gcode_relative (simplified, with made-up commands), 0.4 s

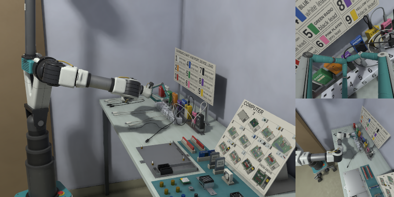R 827 -194 110, 86 -42 -29, -41 -24 -88, 1, tips 0 0 167, 10 6 168, -8 4 166. Base. Camera -583 -1795 796, 57 76 -31, 80 -60 1

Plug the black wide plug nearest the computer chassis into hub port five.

G91 G1 X4.0 Y-0.3 Z-2.9 A-0.1 B0.1 C0.2 S0.4
M100 (thumb) 0.0 -0.8 1.6
M100 (index) 0.9 0.6 0.9
